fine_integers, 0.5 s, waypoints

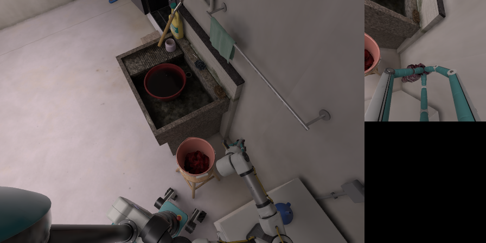R 632 -174 1057, 72 4 -69, 39 -85 36, 3, tips 0 -11 195, 7 -1 198, -5 -2 199. Base. Camera 166 -221 2230, 30 31 -90, 57 -82 -9
63214,-17435,105730,26177,7757,11338,282,0,-1136,19459,674,-105,19844,-496,-175,19873,0,0,0

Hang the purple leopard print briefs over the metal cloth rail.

66188,-14212,121246,24966,6994,13055,6485,0,1690,18221,-4185,-2431,16620,4431,-2595,16521,9,13,-1
